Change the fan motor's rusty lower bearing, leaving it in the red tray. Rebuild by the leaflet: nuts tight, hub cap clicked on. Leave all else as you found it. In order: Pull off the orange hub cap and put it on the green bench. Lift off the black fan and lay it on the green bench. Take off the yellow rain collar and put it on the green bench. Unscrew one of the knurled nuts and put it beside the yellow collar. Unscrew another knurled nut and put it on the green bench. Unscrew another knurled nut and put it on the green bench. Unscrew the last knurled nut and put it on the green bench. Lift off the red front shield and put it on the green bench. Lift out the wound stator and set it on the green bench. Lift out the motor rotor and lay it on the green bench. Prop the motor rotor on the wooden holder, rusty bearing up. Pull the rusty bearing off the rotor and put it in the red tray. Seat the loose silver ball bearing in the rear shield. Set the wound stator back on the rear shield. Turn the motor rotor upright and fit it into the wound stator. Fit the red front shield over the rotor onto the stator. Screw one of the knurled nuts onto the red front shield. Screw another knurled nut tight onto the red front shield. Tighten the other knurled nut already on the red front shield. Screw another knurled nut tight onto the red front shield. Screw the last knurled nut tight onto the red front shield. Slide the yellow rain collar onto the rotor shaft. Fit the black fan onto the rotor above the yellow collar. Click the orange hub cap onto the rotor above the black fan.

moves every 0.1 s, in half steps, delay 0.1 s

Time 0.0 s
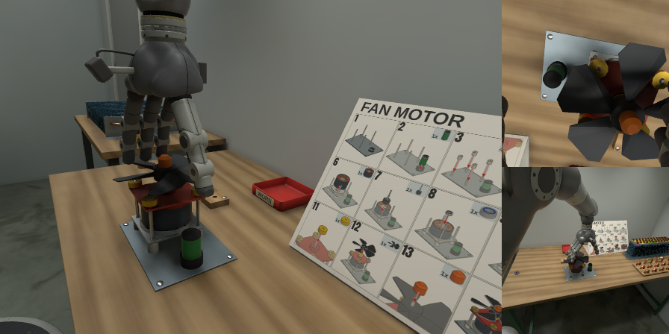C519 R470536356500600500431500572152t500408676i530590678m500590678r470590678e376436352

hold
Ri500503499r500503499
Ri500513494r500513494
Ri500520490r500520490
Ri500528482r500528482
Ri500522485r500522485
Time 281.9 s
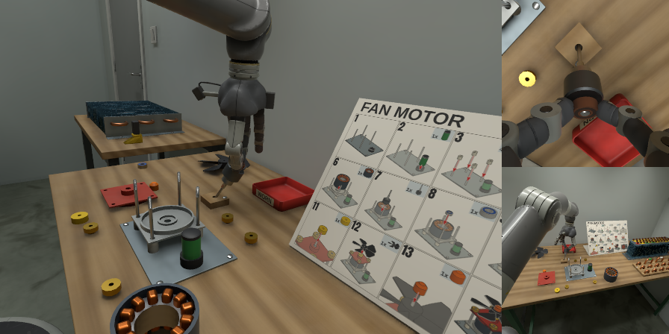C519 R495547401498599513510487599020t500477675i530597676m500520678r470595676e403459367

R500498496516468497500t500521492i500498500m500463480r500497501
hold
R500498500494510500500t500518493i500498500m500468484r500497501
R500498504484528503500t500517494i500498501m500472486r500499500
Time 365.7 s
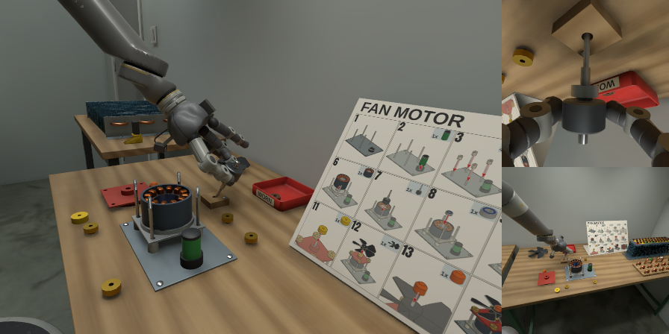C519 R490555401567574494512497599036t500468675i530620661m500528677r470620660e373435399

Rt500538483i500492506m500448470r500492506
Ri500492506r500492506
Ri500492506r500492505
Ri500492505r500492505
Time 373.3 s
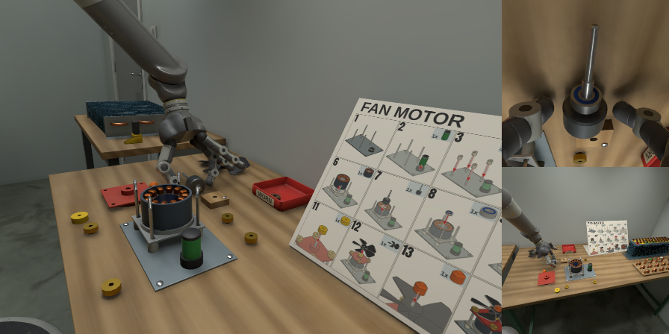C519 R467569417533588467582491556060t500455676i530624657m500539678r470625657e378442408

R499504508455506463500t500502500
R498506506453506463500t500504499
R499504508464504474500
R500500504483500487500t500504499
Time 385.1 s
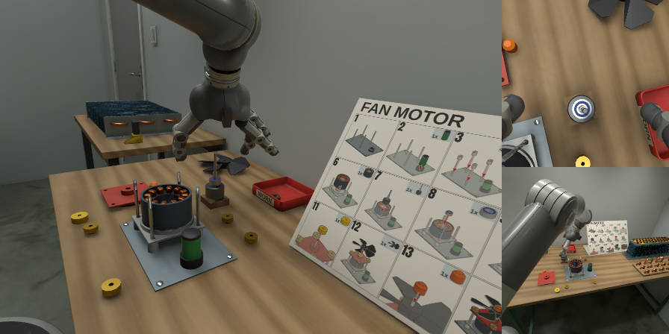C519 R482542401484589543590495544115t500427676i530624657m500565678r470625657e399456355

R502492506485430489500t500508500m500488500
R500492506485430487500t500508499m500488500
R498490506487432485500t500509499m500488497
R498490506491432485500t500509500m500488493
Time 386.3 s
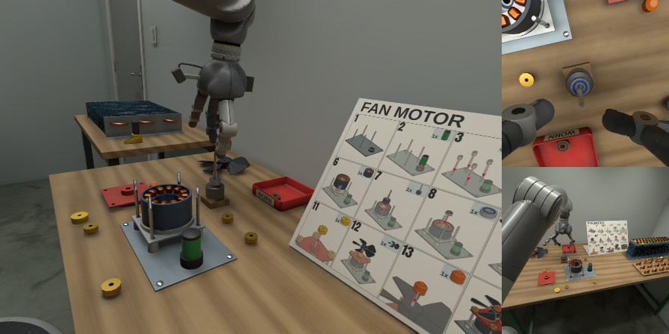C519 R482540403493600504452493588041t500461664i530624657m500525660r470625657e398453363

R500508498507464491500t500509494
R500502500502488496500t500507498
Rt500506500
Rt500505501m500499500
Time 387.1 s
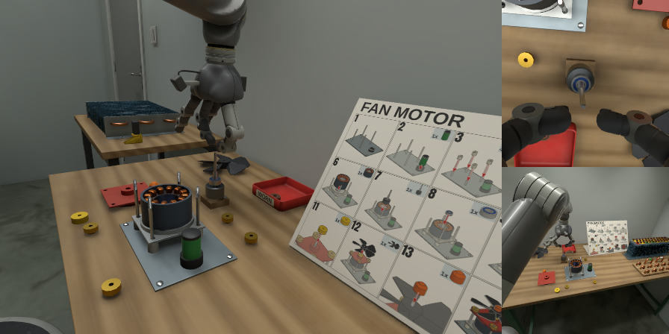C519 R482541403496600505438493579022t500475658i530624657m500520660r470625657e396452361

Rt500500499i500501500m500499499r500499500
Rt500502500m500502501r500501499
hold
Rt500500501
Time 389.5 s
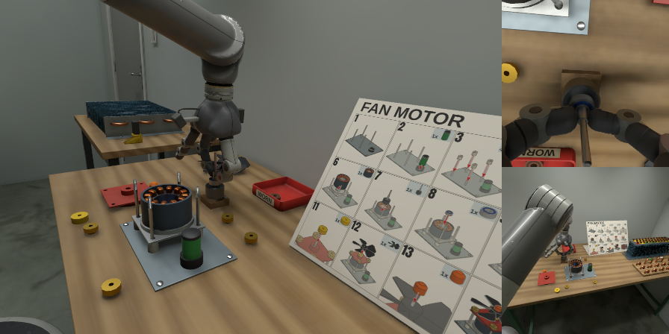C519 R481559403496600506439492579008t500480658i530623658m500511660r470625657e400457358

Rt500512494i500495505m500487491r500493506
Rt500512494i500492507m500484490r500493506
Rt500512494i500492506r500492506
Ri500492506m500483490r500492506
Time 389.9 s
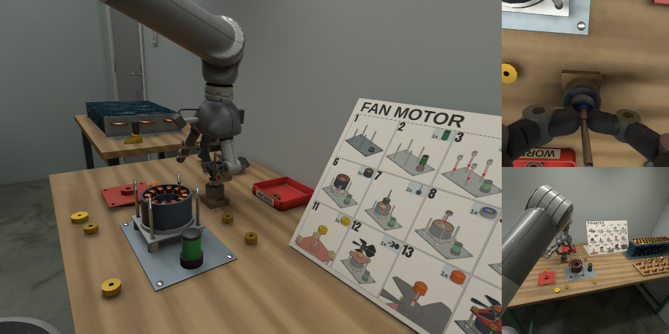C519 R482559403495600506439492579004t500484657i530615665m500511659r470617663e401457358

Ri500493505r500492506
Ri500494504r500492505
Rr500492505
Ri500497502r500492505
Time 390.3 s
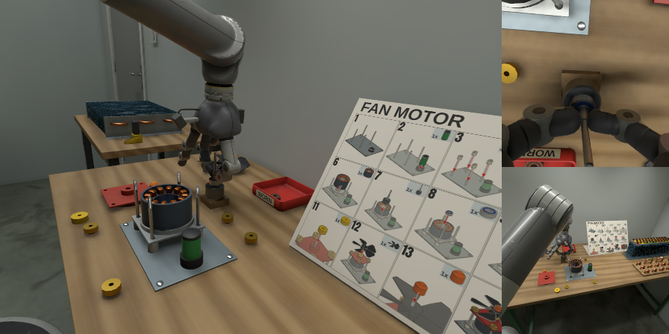C519 R482559403496600506439492579004t500484657i530607671m500511659r470606671e401457358

Ri500497502r500492504
R498490500
R500482500
R500482500r500496502
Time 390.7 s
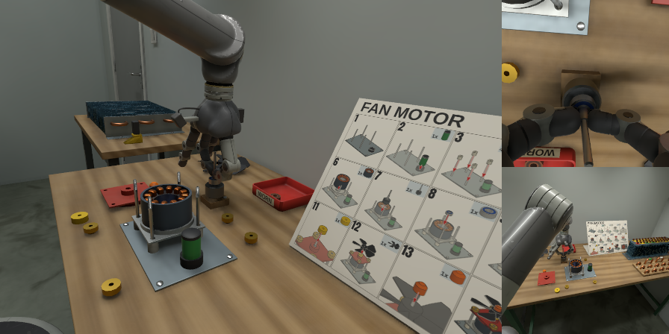C519 R481557403495600506439492579004t500484657i530605672m500511659r470599674e400457358

R500488500
hold
hold
hold
R500484500
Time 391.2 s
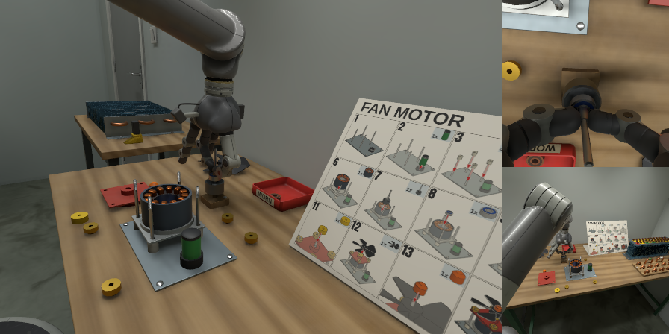C519 R481556403495600506439492579004t500484657i530605672m500511659r470596676e400456358

R498466496
R489444481
R479432461
R472428444500502500500
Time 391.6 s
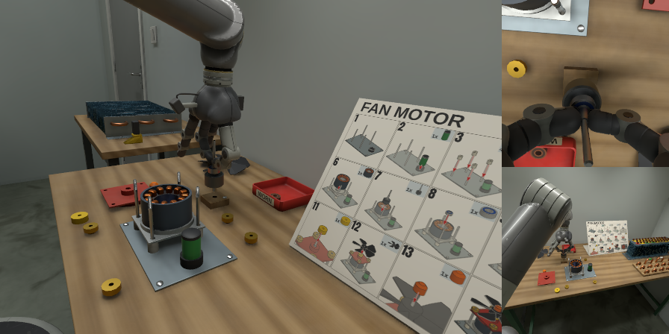C519 R480548400496600506438493578004t500484657i530605672m500511659r470596676e394451357

R465434432
R463442426500502502500
R461448424e448466469
R461456420498502502500e448468469
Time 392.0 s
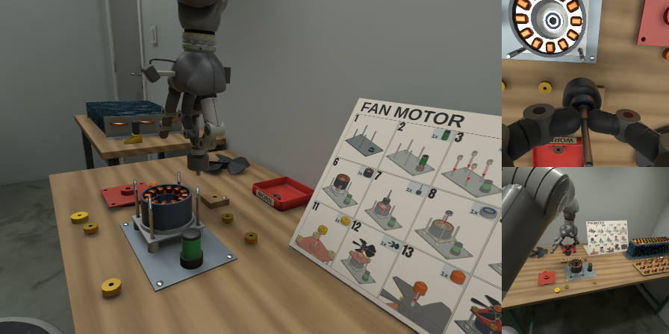C519 R472534385496600506440493579004t500484657i530605672m500511659r470596676e382441350

R459466419498504502500
R468488436
R479508457
R491512481
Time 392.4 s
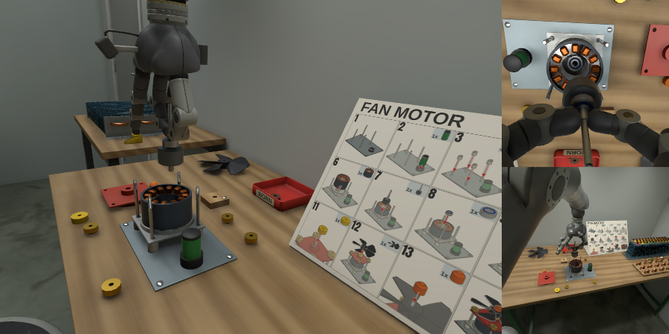C519 R464530369496600506441493580004t500484657i530605672m500511659r470596676e374436346

hold
hold
hold
R500522500500500498500
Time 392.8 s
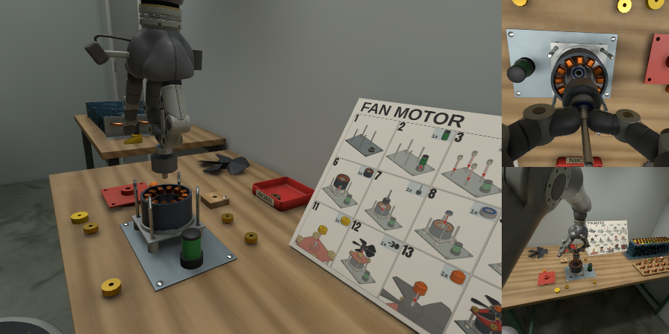C519 R464531368495600506441493580004t500484657i530605672m500511659r470596676e374436346

R498544498502500498500
R498544498
R500532500
R500528502
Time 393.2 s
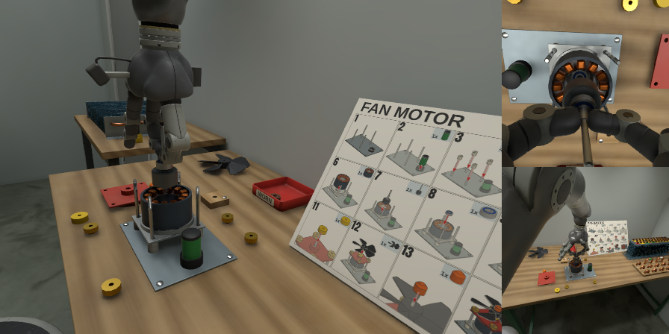C519 R464540368496600507441492580004t500484657i530605672m500511659r470596676e376438344

R498528500
R498528500
R500524500
R500512500
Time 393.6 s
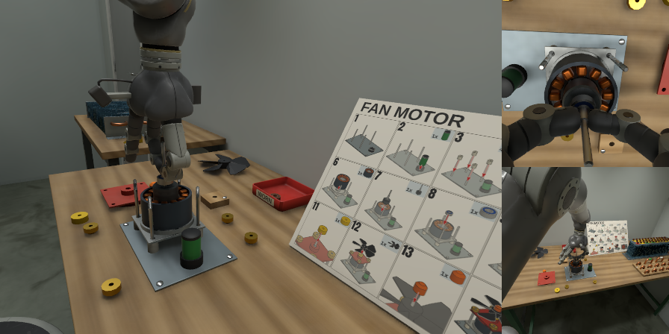C519 R464547368496600507441492580004t500484657i530605672m500511659r470596676e378440343

hold
R498496500
hold
hold
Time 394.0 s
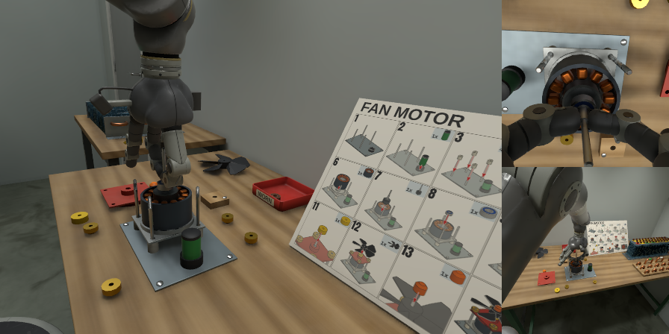C519 R464548368496600507441492580004t500484657i530605672m500511659r470596676e378440343

hold
hold
R500502500
R500506500
R500508500
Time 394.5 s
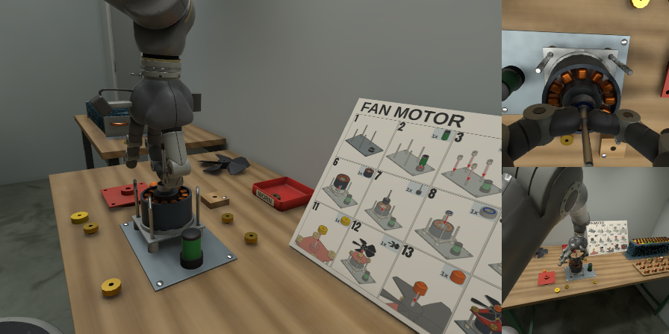C519 R464548368496600507441492580004t500484657i530605672m500511659r470596676e378441342

R500508500
R498508500
R498506500
hold
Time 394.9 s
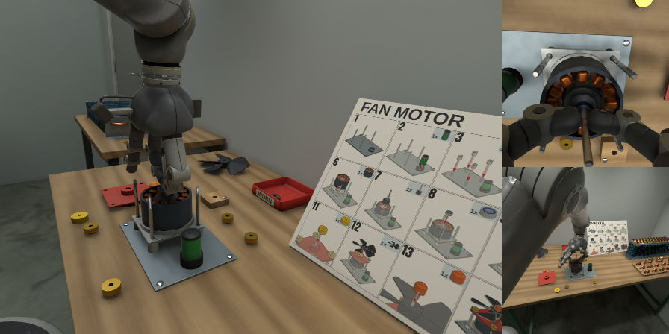C519 R464551368496600507441492580004t500484657i530605672m500511659r470596676e379441342

R500498500
hold
hold
R500506500
R500512500
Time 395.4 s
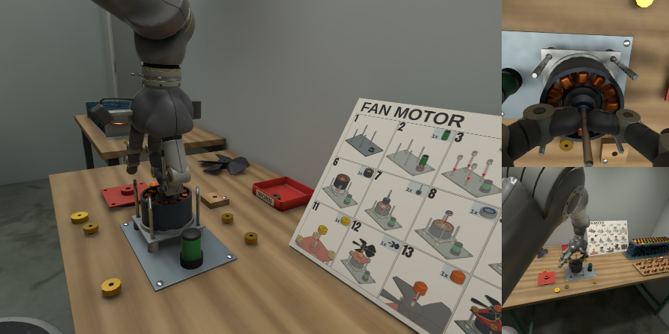C519 R464552368496600507441492580004t500484657i530605672m500511659r470596676e379442342

R500516500
R498516500
R498518498
R498524500500500500500t500510496i500501499r500499500
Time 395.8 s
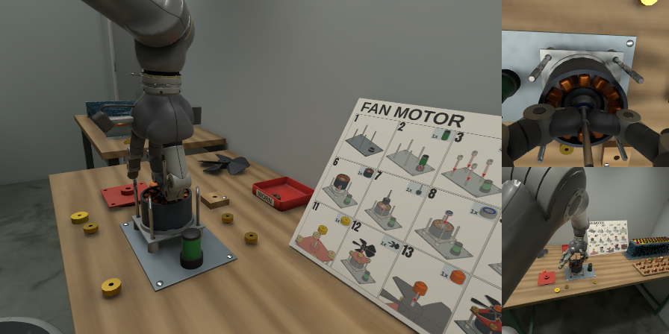C519 R464554368497600506441493580004t500485656i530605672m500512658r470596676e380442342

R498524500
Rt500510496i500500499
Ri500497501
Ri500495502
R496516500i500494503
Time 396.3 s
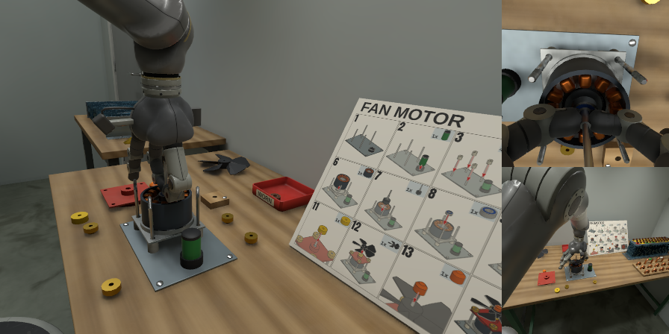C519 R464554368498600506441494580004t500485655i530602673m500512658r470595676e380442342

R496502500i500493503
R496490500t500507497i500496502m500486494
R498490500t500503498i500501499m500495498
Rt500500499i500504498m500501499
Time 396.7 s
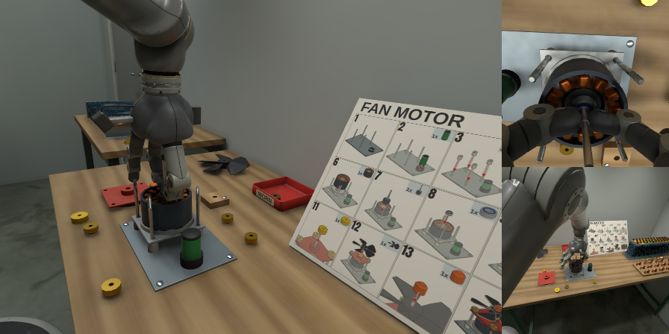C519 R464553368497600506441493580005t500484657i530598675m500512660r470595676e379442342

Rt500498499i500504498m500502499
Rt500497499m500503499
Rt500496499m500503499
Rt500494500i500512493m500506500r500514492
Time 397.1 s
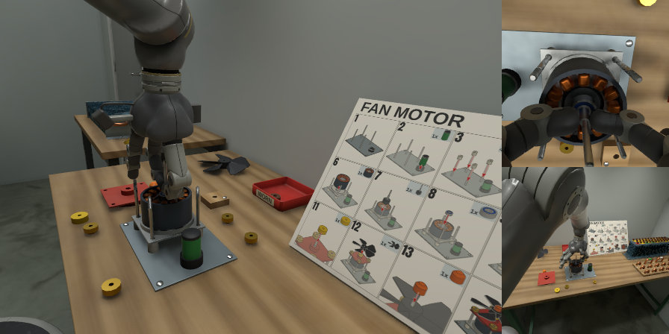C519 R464553368497600507441493580011t500481656i530600673m500515659r470595676e379442342

Rt500496501i500516490r500520489
Ri500516489m500504501r500520488
Ri500513490r500517488
Rt500500501i500509493r500512491
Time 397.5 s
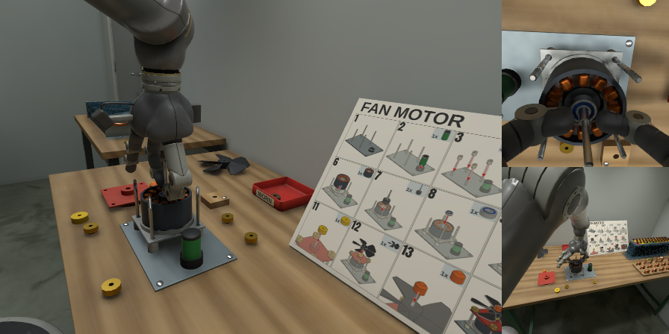C519 R464553368497600507441493580019t500477657i530618662m500520659r470616664e379442342

Rt500500501i500506495
Ri500504497r500504497
Rr500501499
hold
hold
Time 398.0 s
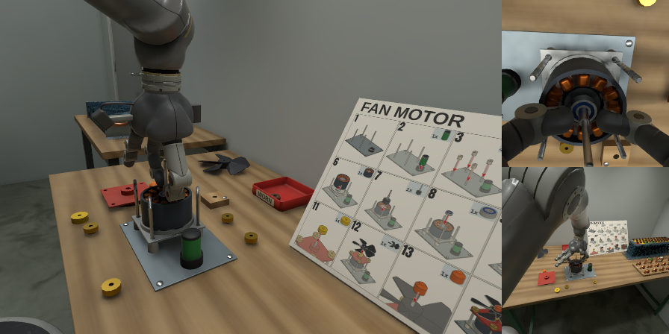C519 R464553368497600507441493580020t500477658i530625657m500520660r470623658e379442342

Rr500502498e499496510
Re498490526
Re498486536
R500498500e498484538
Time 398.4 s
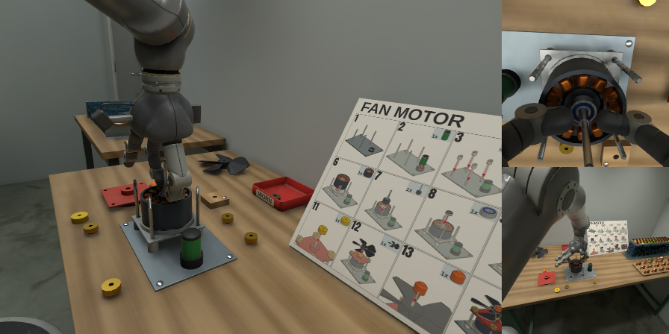C519 R464553368497600507441493580020t500477658i530625657m500520660r470623659e379440347

Re500486538
Re500490536
Re500492536
Re500492536
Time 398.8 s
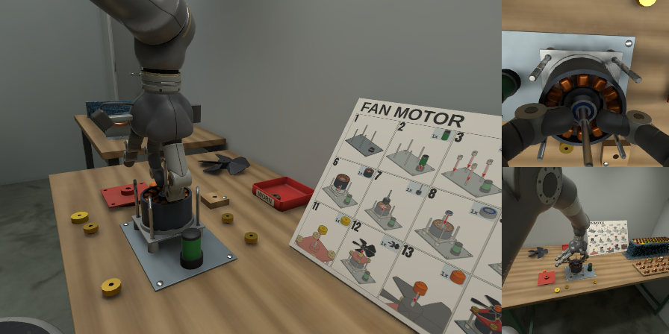C519 R464553368497600507441493580020t500477658i530625657m500520660r470623659e379437355

Re500492534
Re502494534
Re502496534
Re502496534
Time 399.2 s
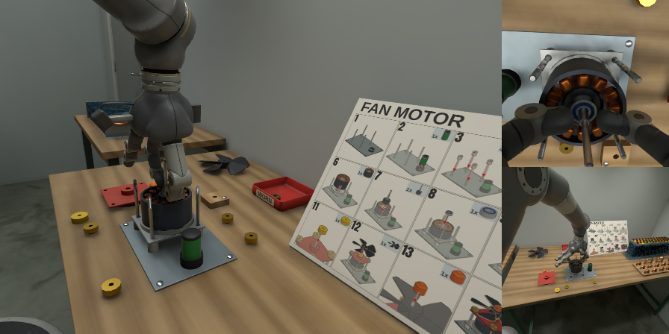C519 R464553368497600507441493580020t500477658i530625657m500520660r470623659e380436363

Re502498534
hold
hold
hold
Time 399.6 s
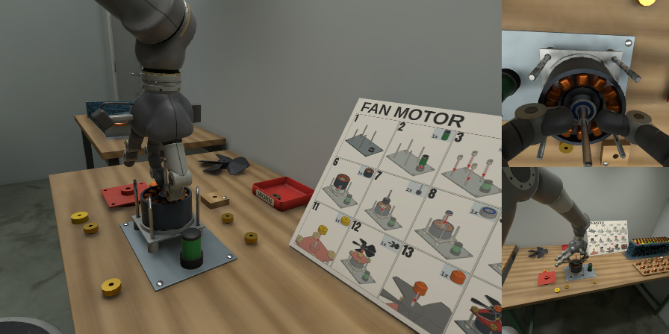C519 R464553368497600507441493580020t500477658i530625657m500520660r470623659e380436367

hold
R500496500
R500472500
R500444500
R498424500
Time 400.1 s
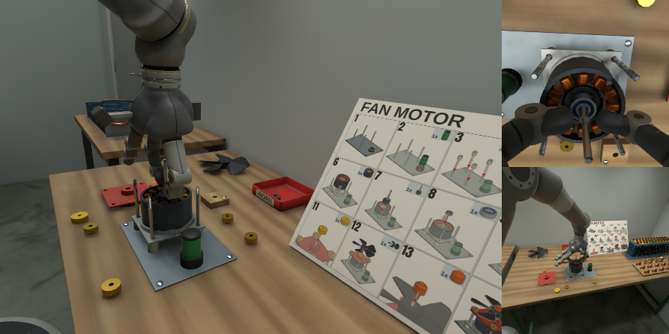C519 R464546368497600506441493580020t500477658i530625657m500520660r470623659e377434367

R494420504t500496500m500505500
R476440526t500492500m500508500
R453468553
R438500568498500500500
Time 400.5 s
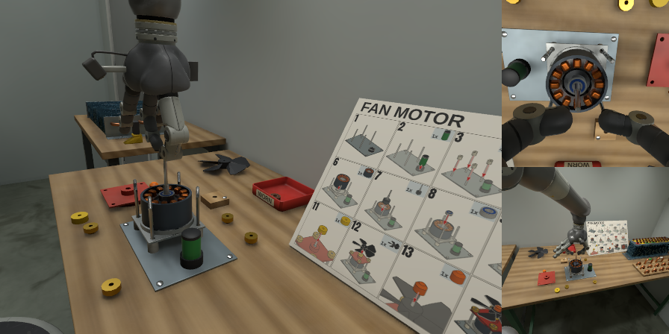C519 R460534372497600507441493580029t500473658i530625657m500525660r470623659e368429370

R434522570
R436536568498500500500
R438542566498500500500
R440548566498500500500
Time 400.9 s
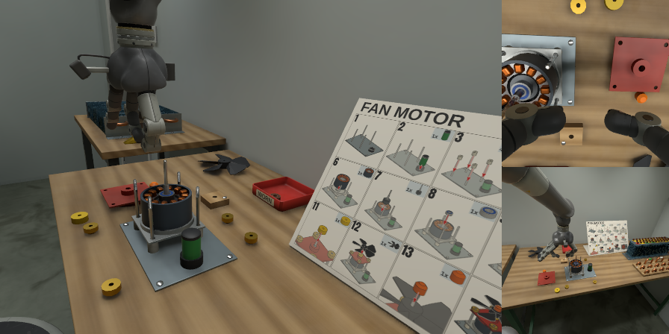C519 R446539387498600505441495580035t500469658i530625657m500528660r470623659e359425375

R444554562
R448562556498500500500
R453566549
R468562534
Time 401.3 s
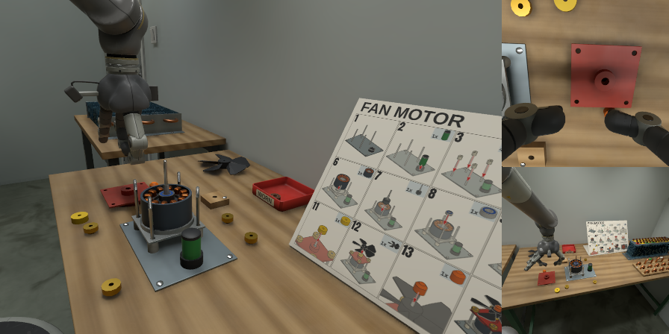C519 R434552400498600503441497581036t500469658i530625657m500528660r470623659e359424378

R483552517
R492528507
R498508502
hold
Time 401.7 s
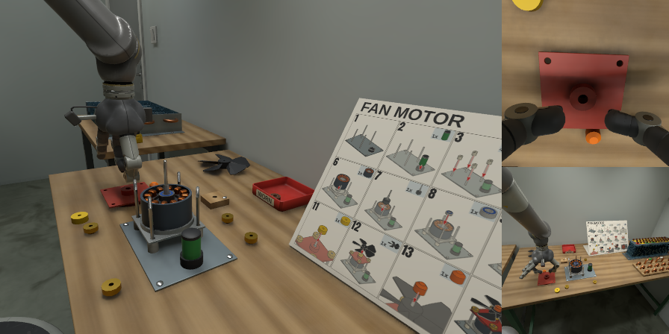C519 R430561404498600503441496581036t500469658i530625657m500528660r470623659e362426380

hold
R500518500
R500534502
R502540502
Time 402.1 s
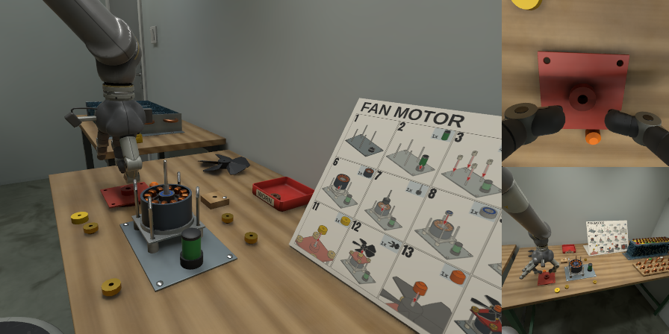C519 R430564404498600503441496581036t500469658i530625657m500528660r470623659e365427380

R500534500
R498520498
hold
hold
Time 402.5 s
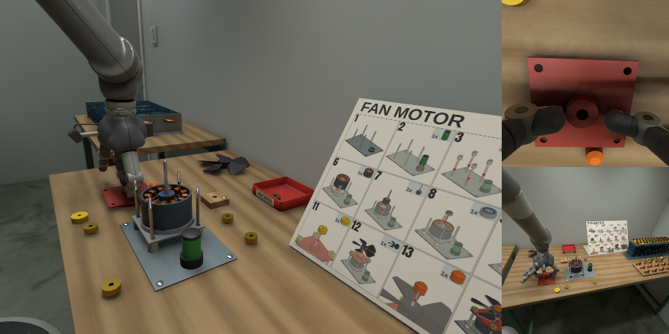C519 R430570404498600503441496581036t500469658i530625657m500528660r470623659e368429380

Rt500506500m500496500r500502498
Rm500495500
Rt500506500
Rt500499500m500495500
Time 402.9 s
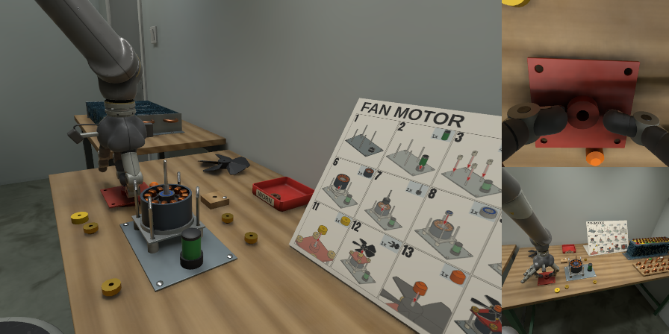C519 R430570404498600503441496581027t500474658i530625657m500524660r470622659e368428380

Rm500495500
hold
Rt500500499m500499499
Rt500503499i500496503m500497498r500501499
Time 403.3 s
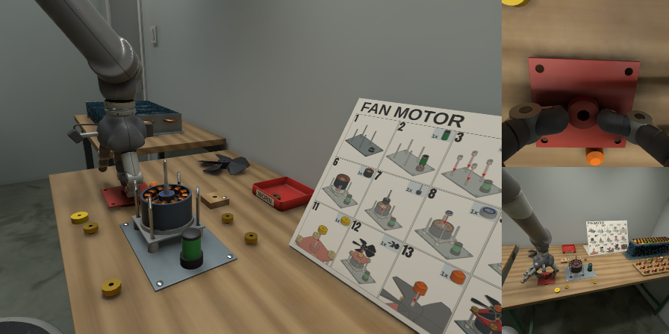C519 R430570404498600503441496581025t500472658i530625657m500520659r470622660e368428380

Ri500494505r500499501
Rt500505499i500493506m500495498r500498502
Ri500493505m500494498r500498502
Rt500505498i500492506m500493497r500497502
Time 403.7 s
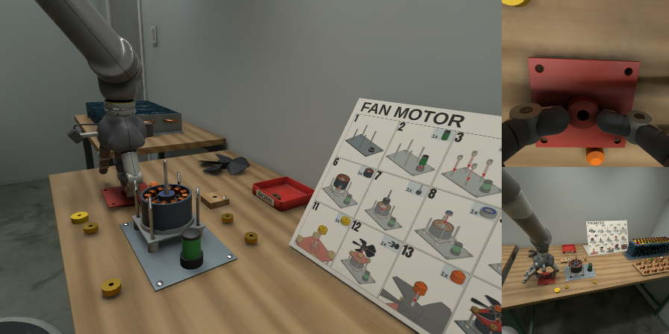C519 R430570404498600503441496581024t500473658i530618663m500521660r470620661e368428380

Rt500506498i500493505m500492497r500497503
R500498502i500494504m500491496r500497502
R500484502t500507498i500494504m500490496
R504464498t500508497i500495503m500489495r500498501
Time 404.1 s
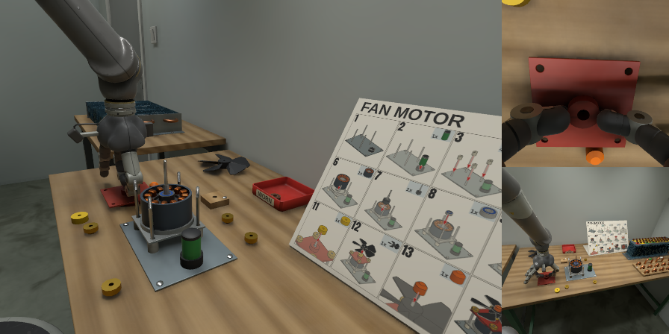C519 R430568404498600503441496581024t500474658i530610668m500521660r470615665e367428380

R515438483i500495503m500488494r500494504
R528418470t500509496i500495503m500487494r500493505
R541414455i500495503m500486493r500492505
R549418447
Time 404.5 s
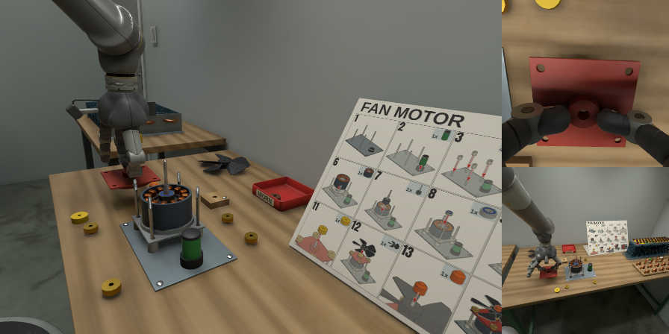C519 R437550396498600503441496581024t500474659i530603672m500521660r470607670e360425377

R554424442t500510495i500495502m500484492r500495503
R558428440i500495502r500494503
R560434436t500511494i500495502m500483491r500494503
R562438434498500500500
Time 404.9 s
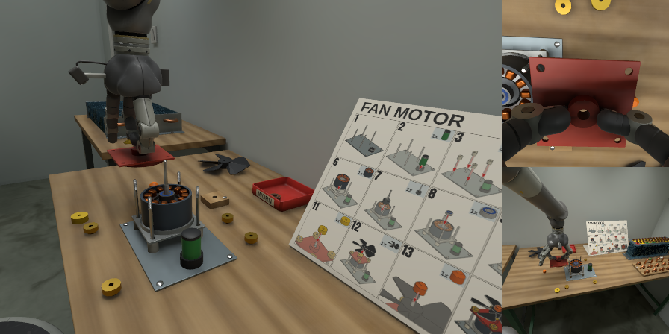C519 R449536385498600503441496580024t500474659i530598674m500521660r470601673e361425374

R564446430i500497502r500495502
R564460432r500495502
R553492446
R534518464
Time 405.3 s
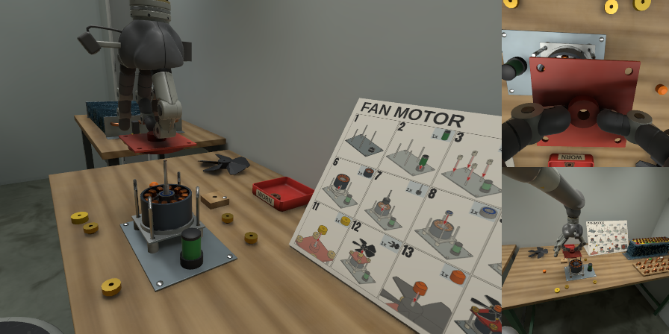C519 R463529369497600503441496580024t500474659i530596676m500521660r470596676e370429370

R515518483
hold
hold
hold
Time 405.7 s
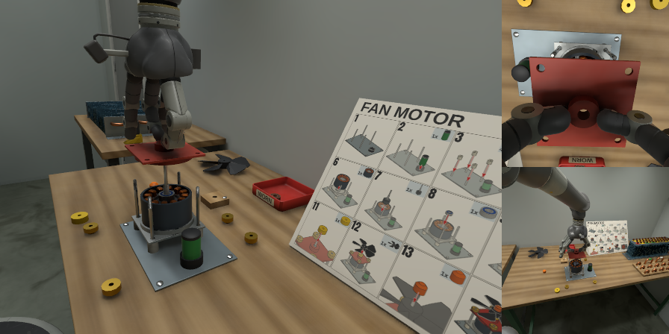C519 R464530368498600503441496581024t500474659i530595676m500521660r470595676e372430369

hold
hold
R500526500500500498500
R500552498
R500560498
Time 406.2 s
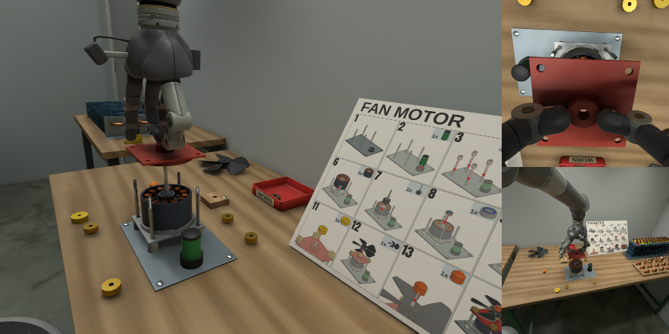C519 R464536368499600502441497581024t500474659i530595676m500521660r470595676e373431369

R500552500
R500530500
hold
R498498500
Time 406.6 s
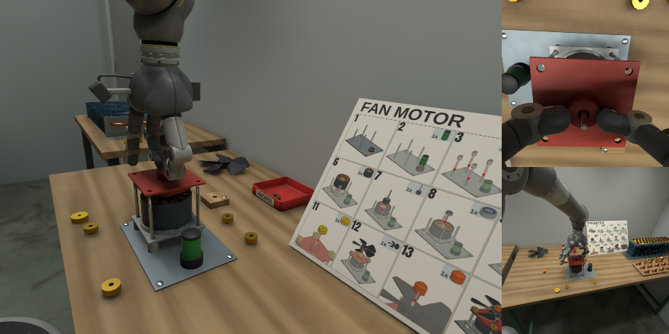C519 R464544368498600503441497581024t500474659i530595676m500521660r470595676e376433369

hold
hold
R500498502500500498500
R500500502
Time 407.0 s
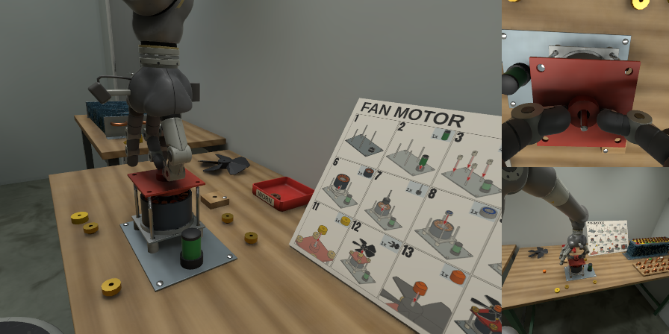C519 R464544368499600503441497581024t500474659i530595676m500521660r470595676e375433369

R500504502
R500508500
R500510500
R500508500
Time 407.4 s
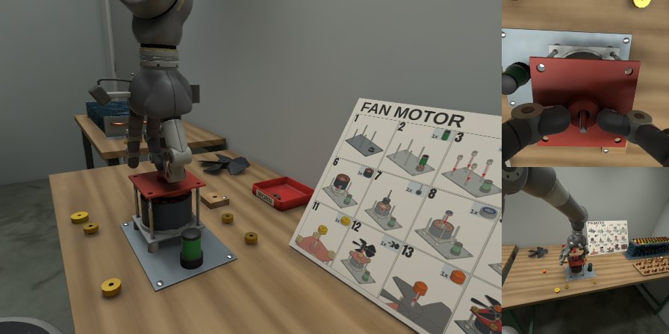C519 R464545368499600503441498581024t500474659i530595676m500521660r470595676e376433369

R500510500
R500510500
R500510500
R500510500
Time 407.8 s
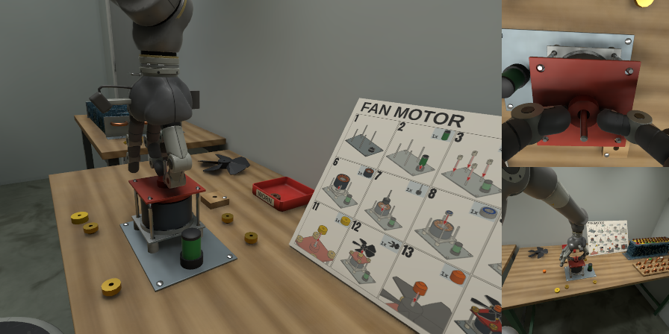C519 R464548368499600503441498581024t500474659i530595676m500521660r470595676e377434369

R500510500
R500510500
R498510500
R498508500
